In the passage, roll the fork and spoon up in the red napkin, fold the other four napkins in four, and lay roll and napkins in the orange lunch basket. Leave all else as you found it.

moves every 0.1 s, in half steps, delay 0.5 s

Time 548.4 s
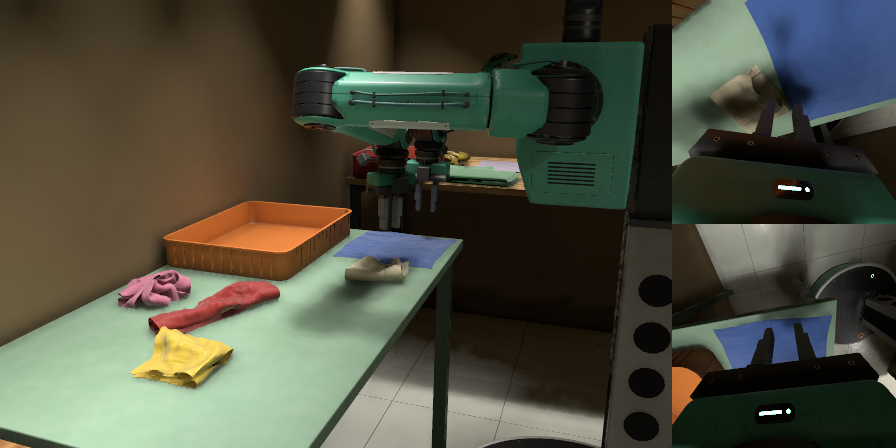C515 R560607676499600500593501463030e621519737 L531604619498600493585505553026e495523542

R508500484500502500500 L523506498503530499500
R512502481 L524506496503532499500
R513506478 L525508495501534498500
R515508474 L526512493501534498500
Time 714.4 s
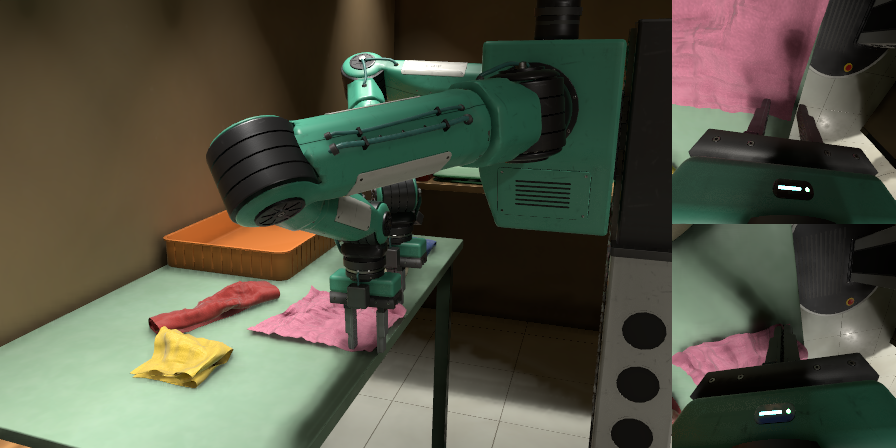C515 R529623550503600499593496464002e517518627 L514624502504600498593496464040e482534423

L492502503
L492502503498500499496
L493502505
L493502505500500500496
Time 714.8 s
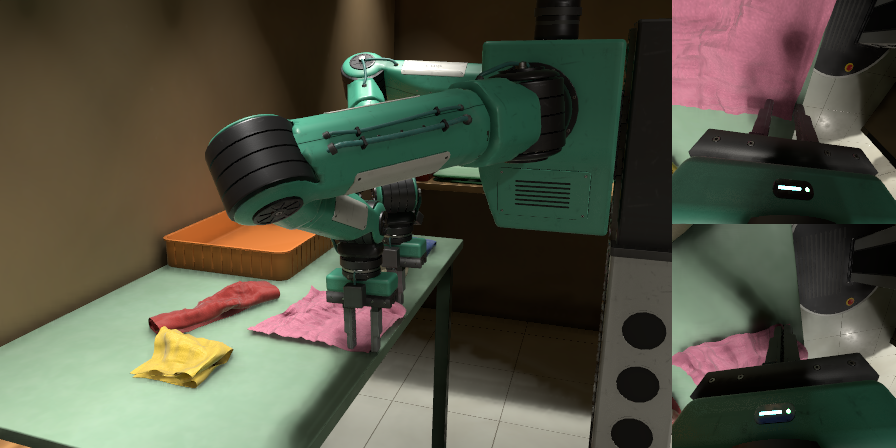C515 R529623550503600499593496464002e517518627 L512624503504600498593496464031e481533424

hold
L497502501500500500496
hold
L500504500500500500496
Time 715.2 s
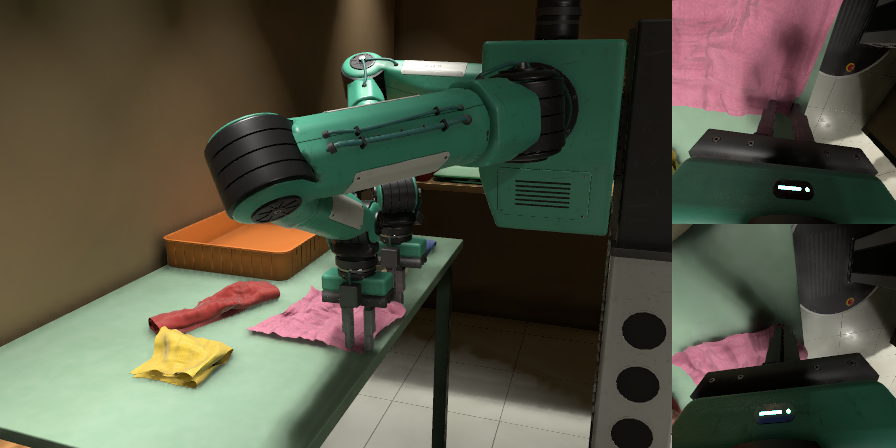C515 R529623550503600499593496464002e517518627 L510624503504600498593495464023e481533424

hold
L503502499499500497497
hold
L502504501500500500497
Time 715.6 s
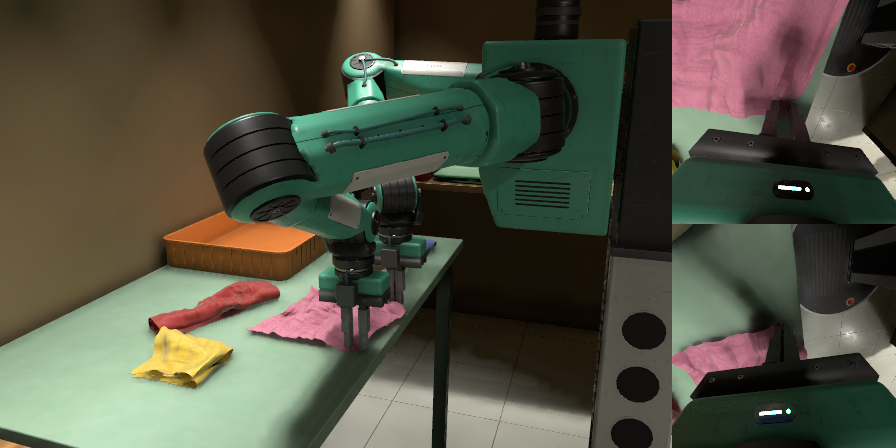C515 R529623550503600499593496464002e517518627 L509624504504600498593496463015e481533424

hold
L504502500
hold
hold
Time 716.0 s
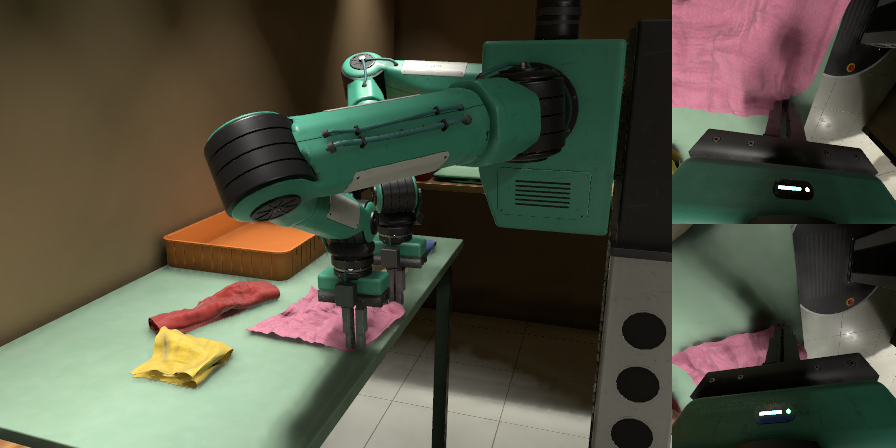C515 R529623550503600499593496464002e517518627 L509624504505600498593495463008e481533424

L504498500
L504494500501498503500
L503490499
L503486499501500503507
L502486501500500504500
L504490502500500504516
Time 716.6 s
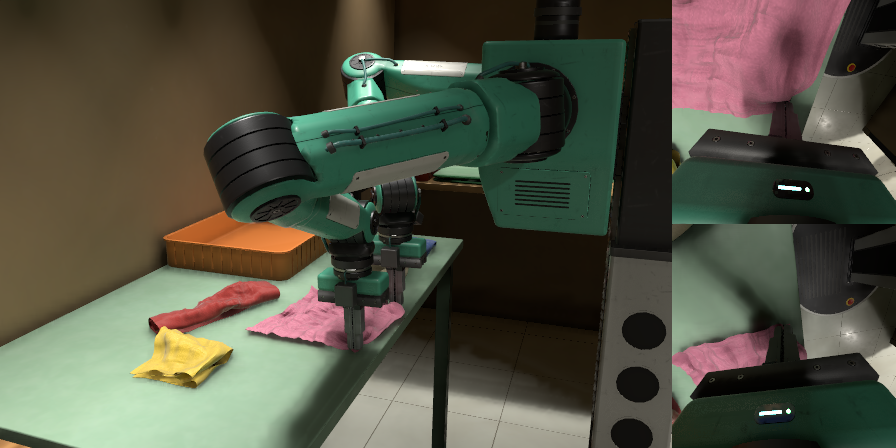C515 R529623550504600499593496464002e517518627 L509624504504600498593495463000e481533424

L504492502
L504492502502500501512
L502492501
L503492499
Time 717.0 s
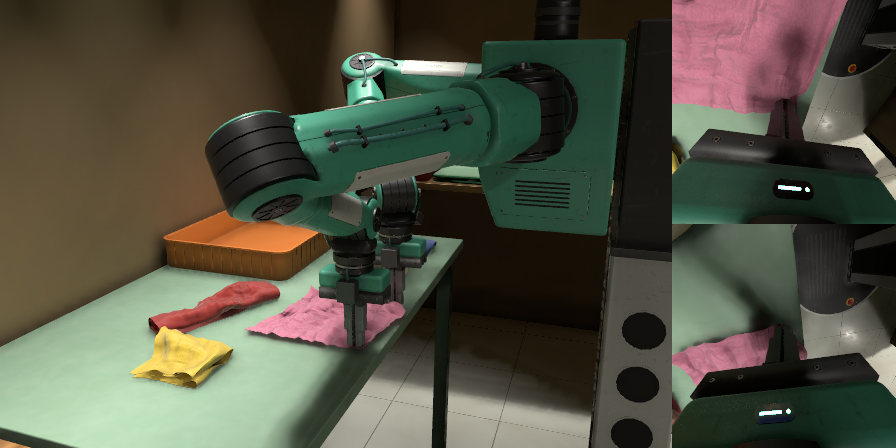C515 R529623550504600499593496464002e517518627 L509622504502600499593497464004e482532423

L502494501499500502500
hold
hold
hold
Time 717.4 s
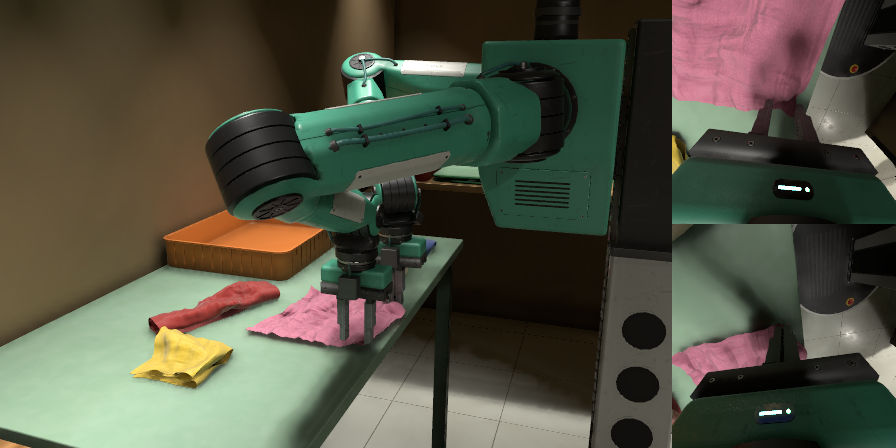C515 R529623550504600499593496464002e517518627 L509621504501600500593499464032e482532423

L499502502
L496504504
L495506506
L497508505502500501500
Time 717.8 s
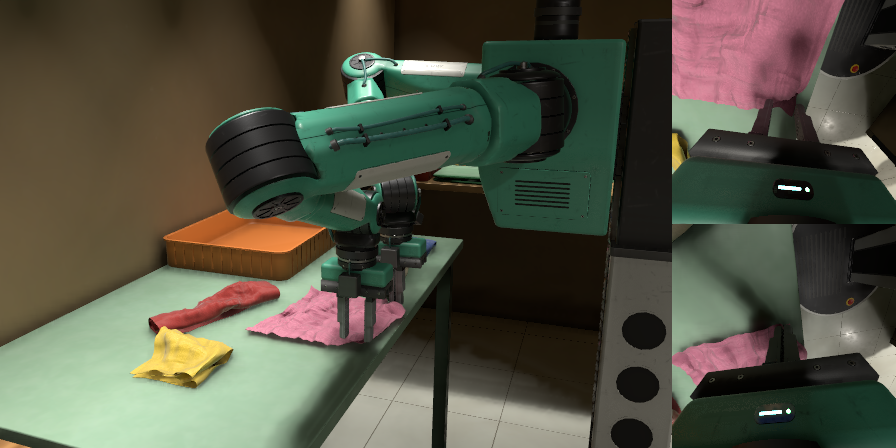C515 R529623550503600499593496464002e517518627 L509620504500600500593500464032e482531423

L501512503
L503516499
hold
L504502502
L504498502500500500497
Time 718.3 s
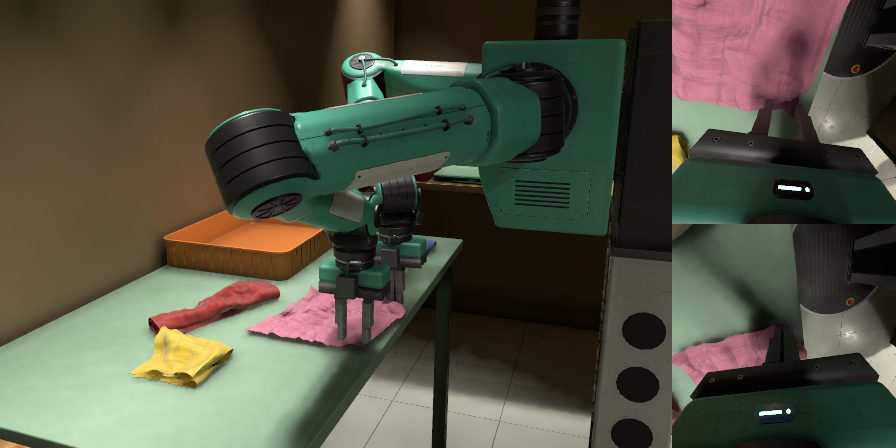C515 R529623550503600499593496464002e517518627 L508621504500600499593500464032e481532423

L502498501
hold
hold
hold
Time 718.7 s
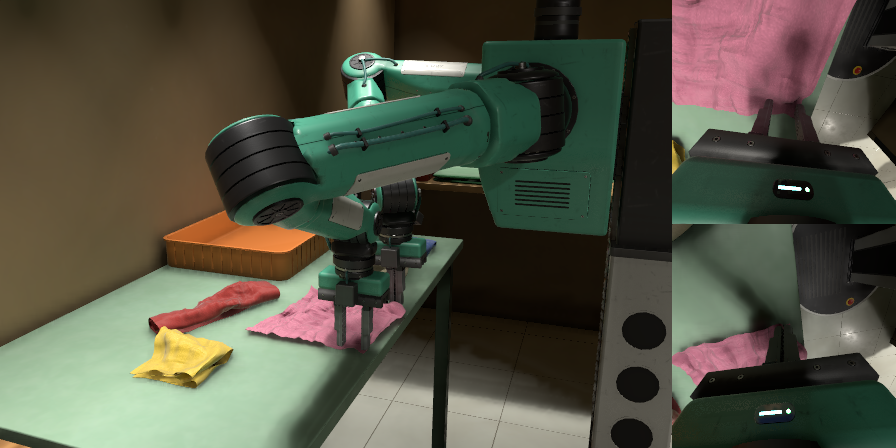C515 R529623550503600499593496464002e517518627 L508624504500600500593500464032e482533423

L502500501
L502502501
L504504502
L504504502
L502506501
hold
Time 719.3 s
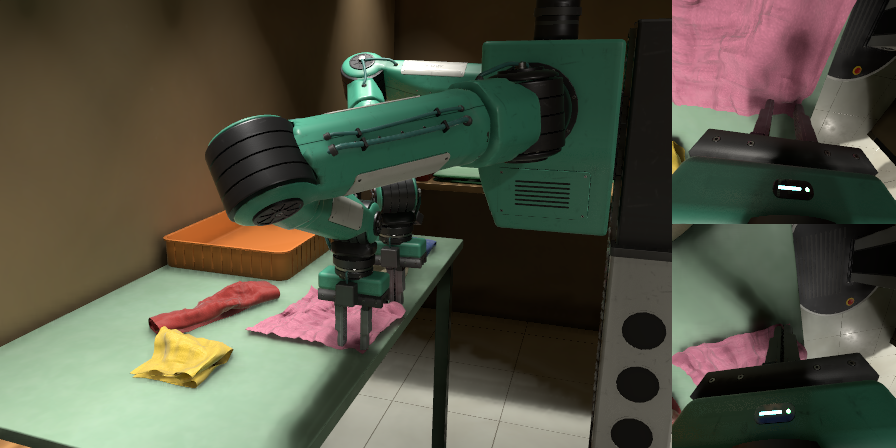C515 R529623550504600499593496464002e517518627 L508624504500600500593500464029e482533423

L502504501500500500496
hold
hold
hold
L502504501499500502496
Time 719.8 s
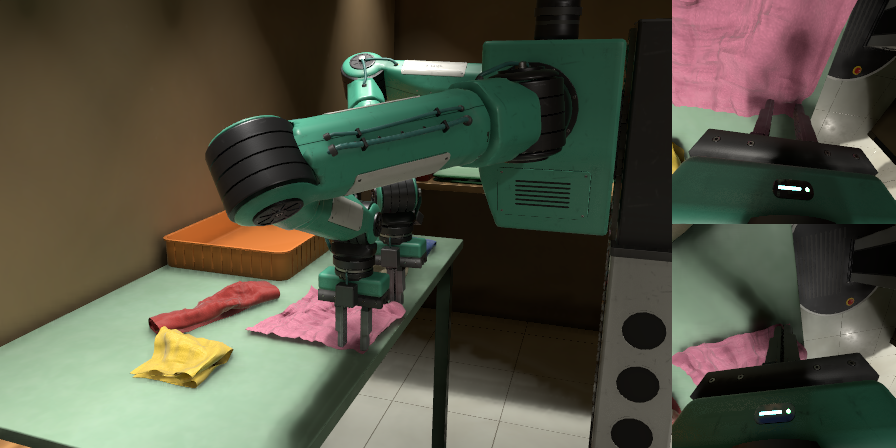C515 R529623550503600499593496464002e517518627 L508625505500600500593500464029e481534424

hold
L502504501500500500497
hold
L500502500
hold
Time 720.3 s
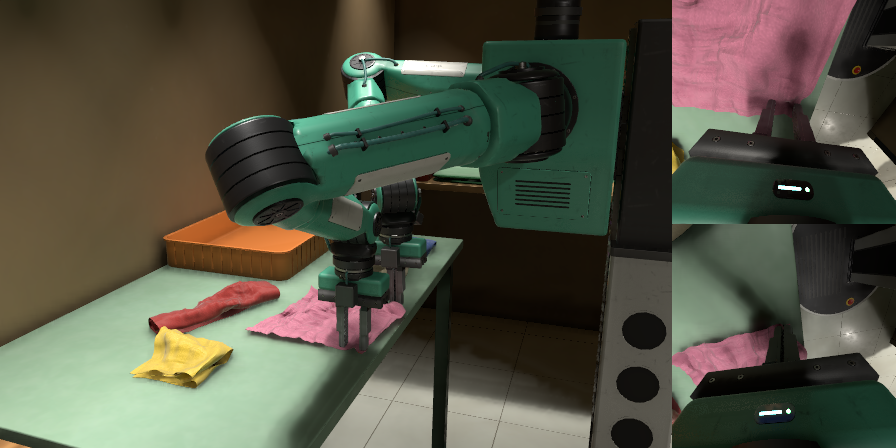C515 R529623550503600499593496464002e517518627 L508625505501600500593499464025e481534424

L502504501501500503496
hold
hold
hold
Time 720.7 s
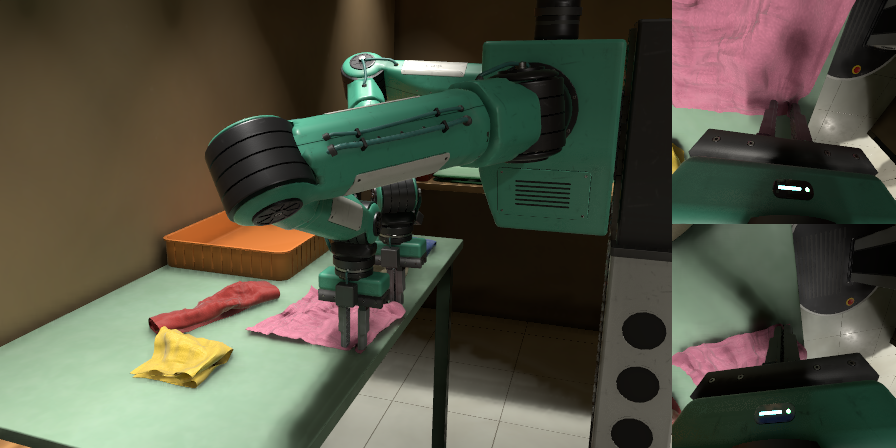C515 R529623550503600499593496464002e517518627 L508625505501600500593499463019e481534424

L502504501500500500496
hold
L500504500500498500497
hold
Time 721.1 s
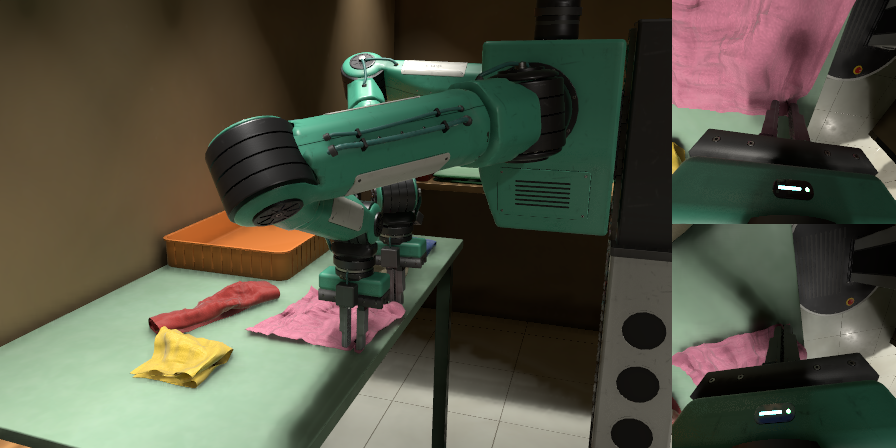C515 R529623550503600499593496464002e517518627 L508625505500600500593500463015e481534424

L500504500500500500503
hold
L502504501499500502497
L503504499
